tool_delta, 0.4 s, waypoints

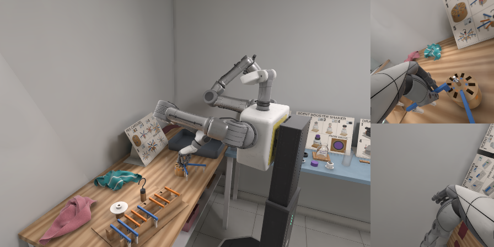R 420 240 1798, -57 -8 82, 73 42 55, 104, tips 9 -10 133, 25 112 135, 7 113 135, -11 113 131. L -8 785 1297, -7 100 -2, 97 8 24, 4, tips 17 -40 134, 25 -60 136, 6 -61 135, -11 -46 60. Base. Camera 893, 0 36 93, 100 0 0

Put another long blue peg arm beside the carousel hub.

R500500500t500500500i500500500 L502500509499497498496t499488496i498508497m500505498r500500500 B500500500
